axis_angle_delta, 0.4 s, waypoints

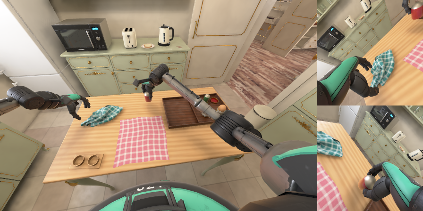R 574 -16 137, 0 0 -100, 92 40 0, 40, tips 16 19 124, 24 73 126, 6 73 125, -10 41 57, -21 41 52. L 483 323 145, 0 -1 -100, -98 19 0, 62, tips 15 -8 125, 24 -85 125, 7 -85 125, -10 -40 66, -21 -39 59. Base. Head -8 46. Camera 91 -11 566, 67 -10 -74, -14 -99 0

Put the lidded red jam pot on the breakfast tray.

right position: 0.2 -10.8 -0.1; rotation: -0.04 0.04 -1.00 6.9; gripper: 2.5; thumb: 0.1 1.3 -0.2; index: -0.1 -0.7 -0.1; middle: 0.0 -0.7 -0.2; ring: 0.0 0.2 -0.1; little: 0.0 0.0 0.0
left position: 0.0 0.0 0.0; gripper: 6.2; thumb: 0.0 0.0 0.0; index: 0.0 0.0 0.0; middle: 0.0 0.0 0.0; ring: 0.0 0.0 -0.1; little: 0.0 0.0 -0.1
base: 0.0 0.0 0.0
